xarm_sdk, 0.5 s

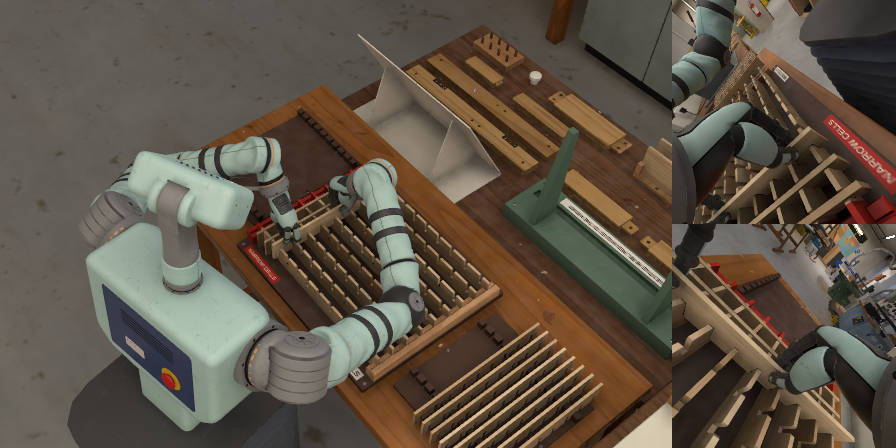R 524 70 67, -1 2 -100, 20 98 2, 2, tips 13 32 104, 18 46 105, 4 46 106. L 376 99 70, -1 1 -100, 20 98 1, 2, tips 13 -31 105, 18 -45 106, 3 -46 105. Base. Camera -418 -753 1585, 46 41 -78, 66 -75 0
right.set_servo_cartesian([524.2, 70.2, 67.2, 178.8, -1.0, 168.5])
right.set_gripper_position(17)
right.move_thumb(13.2, 31.6, 103.9)
right.move_index(18.2, 45.6, 105.3)
right.move_middle(3.9, 46.0, 105.6)
left.set_servo_cartesian([376.3, 99.1, 70.4, 179.7, -0.5, 168.5])
left.set_gripper_position(16)
left.move_thumb(12.6, -31.4, 104.8)
left.move_index(18.0, -45.0, 106.0)
left.move_middle(3.4, -46.2, 104.7)
base.move(0.0, 0.0, 0.0)

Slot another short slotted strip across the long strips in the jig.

right.set_servo_cartesian([523.8, 69.9, 44.1, 178.8, -1.0, 168.4])
right.set_gripper_position(0)
right.move_thumb(14.3, 41.5, 100.3)
right.move_index(17.6, 38.6, 102.6)
right.move_middle(3.4, 41.8, 103.7)
left.set_servo_cartesian([376.4, 98.7, 47.0, 179.7, -0.5, 168.5])
left.set_gripper_position(0)
left.move_thumb(13.6, -44.6, 99.8)
left.move_index(16.7, -36.1, 102.9)
left.move_middle(3.5, -44.1, 103.3)
base.move(0.1, 0.0, 0.0)
